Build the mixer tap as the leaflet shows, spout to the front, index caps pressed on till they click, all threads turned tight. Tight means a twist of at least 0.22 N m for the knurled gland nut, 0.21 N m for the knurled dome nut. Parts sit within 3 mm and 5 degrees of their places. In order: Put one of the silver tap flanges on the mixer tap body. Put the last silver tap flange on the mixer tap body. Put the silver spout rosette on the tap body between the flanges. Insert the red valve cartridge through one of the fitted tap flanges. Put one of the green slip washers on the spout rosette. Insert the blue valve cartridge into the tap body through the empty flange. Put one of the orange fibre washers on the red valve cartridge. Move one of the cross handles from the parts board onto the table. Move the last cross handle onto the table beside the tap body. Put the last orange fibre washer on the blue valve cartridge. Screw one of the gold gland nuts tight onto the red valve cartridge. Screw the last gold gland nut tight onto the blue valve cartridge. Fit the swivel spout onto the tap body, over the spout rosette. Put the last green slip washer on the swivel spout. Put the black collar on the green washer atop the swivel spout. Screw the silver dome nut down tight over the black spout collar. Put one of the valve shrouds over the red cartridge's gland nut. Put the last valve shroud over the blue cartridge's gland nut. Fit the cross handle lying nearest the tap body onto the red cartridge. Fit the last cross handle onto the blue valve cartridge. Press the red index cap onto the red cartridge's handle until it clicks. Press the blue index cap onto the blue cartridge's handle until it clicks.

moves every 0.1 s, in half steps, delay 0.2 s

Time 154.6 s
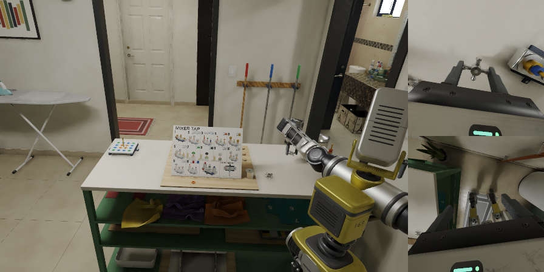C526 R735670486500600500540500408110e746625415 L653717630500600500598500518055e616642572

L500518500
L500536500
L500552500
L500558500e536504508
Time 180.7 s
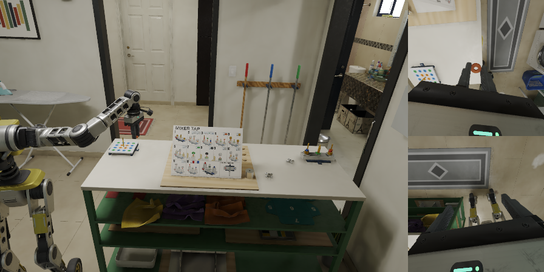C526 R263670442500600500401500485110e190625453 L417657555500600500464500407022e369632508

L503502500 B476501462
R502500499 B480501469
B484501475
L500500500 B489500482
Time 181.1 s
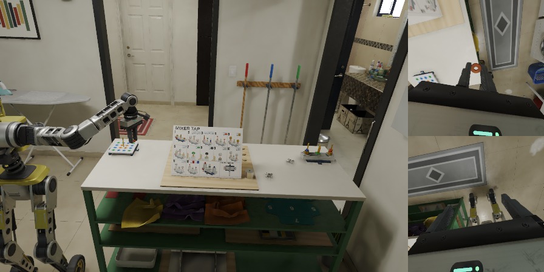C526 R249670452500600500400500498110e179625471 L416657544500600500452500412022e363632504

R502502499 B493500488
L498500501
B496500499
B491500501
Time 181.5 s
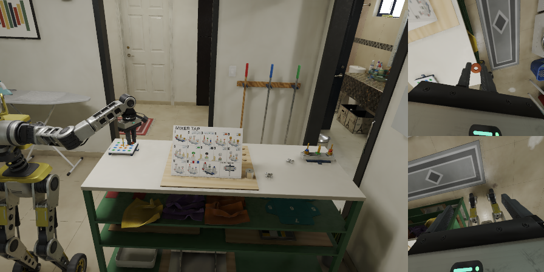C526 R245670457500600500400500503110e176625477 L415657540500600500448500415022e361632503

B483500500
B475500500
B468500500
R501498502 B462500500
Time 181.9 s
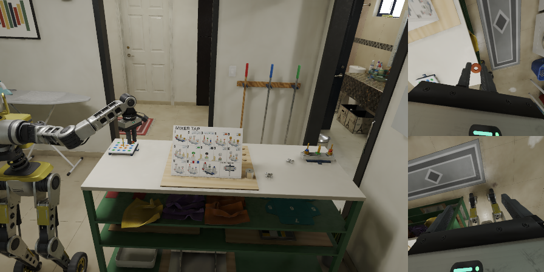C526 R245670463500600500400500503110e176625484 L416657547500600500448500414022e362632510

L501500502 B456500500
B450500500
B445500500
B441500500
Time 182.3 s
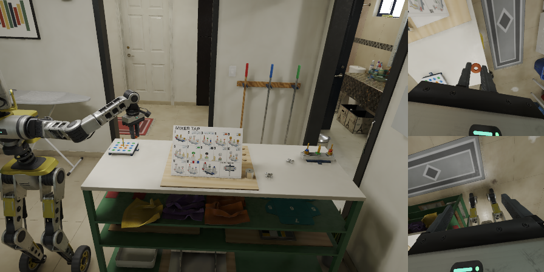C526 R246670482500600500400500503110e177625503 L416657566500600500448500414022e362632529

B437500500
B434500500
B431500500
B430500500
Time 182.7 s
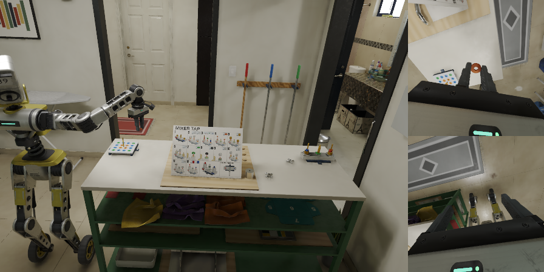C526 R246670506500600500400500503110e178625530 L417657590500600500448500414022e363632556

B429500500
B429500500
B429500500
B431500500
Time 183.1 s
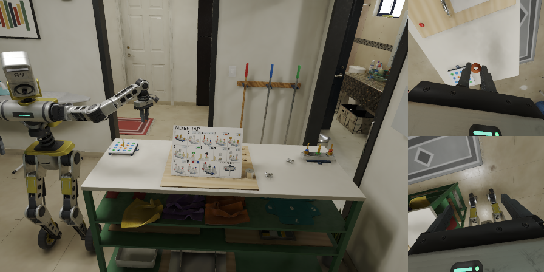C526 R247670541500600500400500503110e179625561 L418657625500600500448500414022e364632588

B433500500
B436500500
B440500500
B444500500
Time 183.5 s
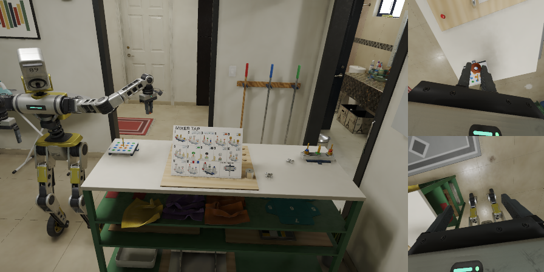C526 R248670567500600500400500503110e179625591 L418657651500600500448500414022e364632617

B448500500
B454500500
B460500500
B467500500
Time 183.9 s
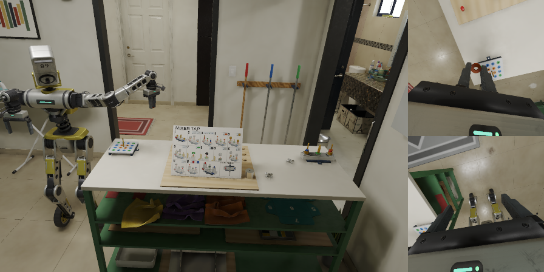C526 R249670594500600500400500503110e180625614 L419657678500600500448500414022e365632640

B473500500
B480500500
B488500500
B495500500
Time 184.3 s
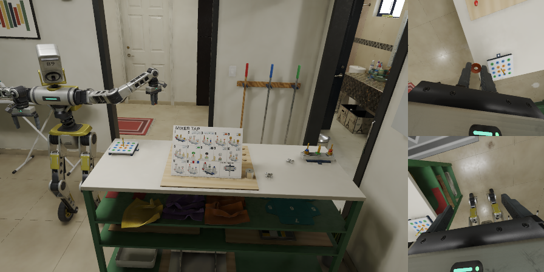C526 R249670605500600500400500503110e180625626 L419657689500600500448500414022e365632653

B497500497
B495500491
B490500484
B485500477
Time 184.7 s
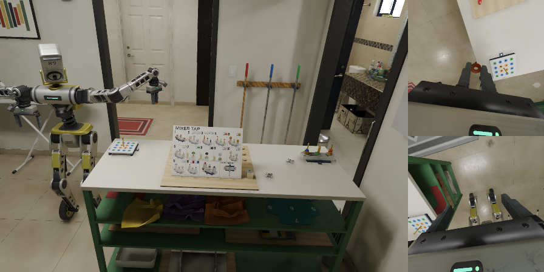C526 R248670608500600500400500504110e179625629 L419657690500600500447500415022e365632654

R498500501 B480500470
L500500500 B476501464
L499500498 B472501458
B469502452
